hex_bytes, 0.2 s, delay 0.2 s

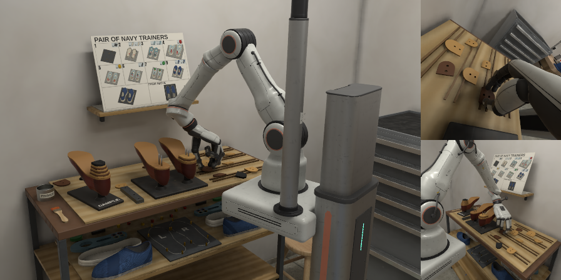R -18 671 1865, -1 100 -2, 92 2 39, 29, tips 22 45 176, 33 92 178, 9 99 178, -14 57 88, -30 57 79. Base. Camera 717, 0 29 96, 100 0 0

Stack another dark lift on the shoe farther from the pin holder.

7FB7FE7FA800800800E5A8008008008008008008008008008017FF7EF8028027F1800800800
